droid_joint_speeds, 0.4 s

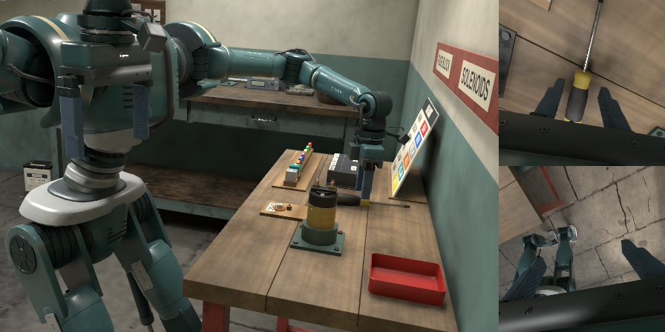R joints -5 110 32 131 -57 96 -131, 284 -305 269, 0 0 -100, 0 -100 0, 110. L joints 85 60 -96 92 -93 81 -123, 481 349 43, -1 0 -100, 43 -90 -1, 50. Torso joints 405. Base. Camera 705 -766 428, -41 86 -30, 89 45 6

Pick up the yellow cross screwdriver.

[0.00, 0.00, 0.00, 0.00, 0.00, 0.00, 0.00, 0.00, -0.04, -0.02, -0.01, -0.03, -0.02, -0.04, -0.01, 0.55, 0.000, 0.000, 0.000, 0.000]
